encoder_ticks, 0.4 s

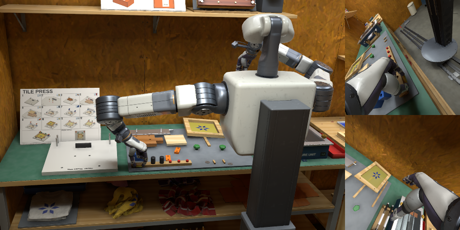R joints 91 33 -67 97 -119 94 -124, 613 -125 405, 0 0 -100, 100 0 0, 96, tips 15 -12 123, 21 106 124, 4 106 125, -13 107 122, -28 104 102. L joints 47 78 -79 86 126 -62 -107, 387 424 36, 0 -1 -100, 8 100 -1, 12, tips 15 -28 124, 15 -67 125, 7 -45 65, -10 -41 58, -22 -41 52. Torso joints 821. Base. Camera -1130 549 869, 92 -17 -36, -17 -99 4
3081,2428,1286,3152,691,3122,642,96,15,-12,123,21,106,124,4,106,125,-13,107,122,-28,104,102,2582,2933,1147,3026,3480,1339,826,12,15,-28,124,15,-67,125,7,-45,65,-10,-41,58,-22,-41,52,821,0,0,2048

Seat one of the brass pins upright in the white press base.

3081,2427,1286,3152,691,3122,642,96,15,-12,123,21,106,124,4,106,125,-13,107,122,-28,104,102,2573,2977,1171,2977,3543,1344,846,0,16,-36,123,16,-59,123,7,-45,64,-10,-41,58,-21,-41,52,821,0,0,2048
